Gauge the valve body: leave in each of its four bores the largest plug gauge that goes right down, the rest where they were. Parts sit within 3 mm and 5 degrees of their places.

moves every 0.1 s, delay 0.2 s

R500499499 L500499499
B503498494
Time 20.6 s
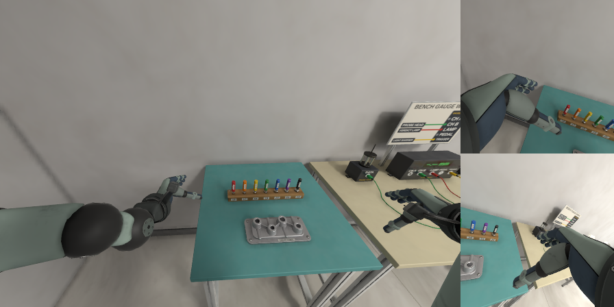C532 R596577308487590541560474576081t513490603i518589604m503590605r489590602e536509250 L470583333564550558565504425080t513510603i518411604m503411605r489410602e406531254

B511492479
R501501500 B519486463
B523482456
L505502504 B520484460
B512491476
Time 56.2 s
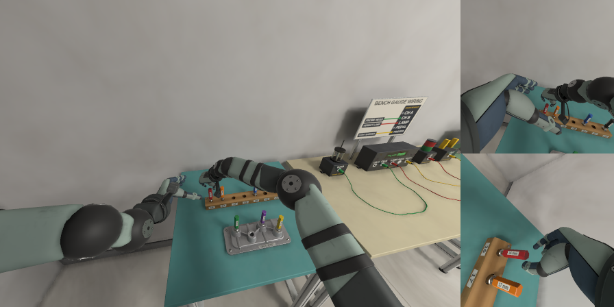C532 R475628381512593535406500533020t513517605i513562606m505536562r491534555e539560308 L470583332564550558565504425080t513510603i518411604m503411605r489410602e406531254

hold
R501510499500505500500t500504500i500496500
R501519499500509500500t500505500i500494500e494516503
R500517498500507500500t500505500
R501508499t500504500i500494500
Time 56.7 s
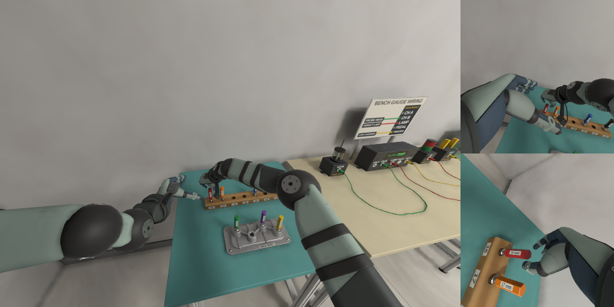C532 R476632381514593534408500539016t513519605i513559606m505536562r491534555e538563308 L470583332564550558565504425080t513510603i518411604m503411605r489410602e406531254

R501503498t500504500i500494500
Rt499504500i500494500
Rt499504500i500494500
Rt499505500i500495500
Rt501506498i501493497m500500499
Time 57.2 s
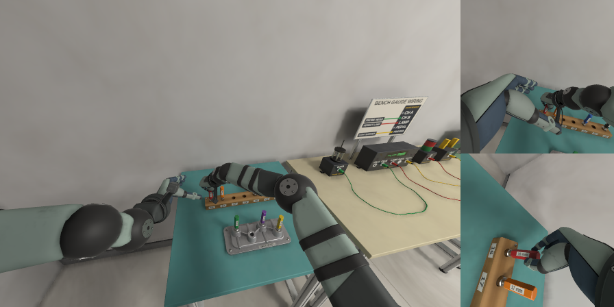C532 R476635381515593533409500541007t513524605i513552606m505536562r491534555e538564309 L470583332564550558565504425080t513510603i518411604m503411605r489410602e406531253

Rt502512496i503487495m500500497r500500498
R501498499t502517494i503482492
R501491499i503484493m500500497r500500497
R501483499t502517494i503483493m500500497
R501475498r500500498
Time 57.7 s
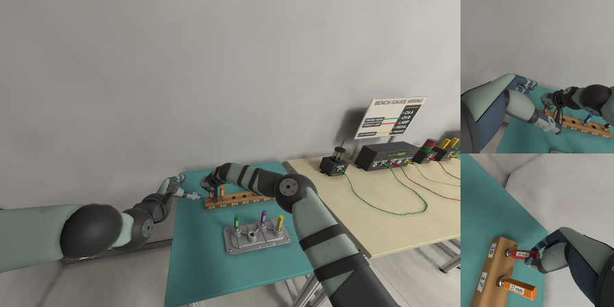C532 R476633381515593533409500541005t513526604i513549605m505536560r491534553e538563308 L470583332564550558566504425080t513510603i518411604m503411605r489410602e406531253

R501468496m500500497r500500498
R503463488
R506465478500499500500m500500497r500500498
R514477467
R523491460500498500500m500500498r500501498
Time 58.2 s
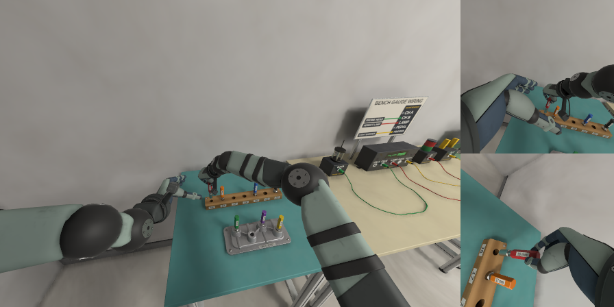C532 R477617376515593534409500541005t513526604i514549605m505537556r492534550e542552305 L470583332564550558565504425080t513510603i518411604m503411605r489410602e406531253

R534499463e546487494
R543500470499498500500
R547500476499497500500m500501499r500501498
R549500478499497500500
R549500477500498500500
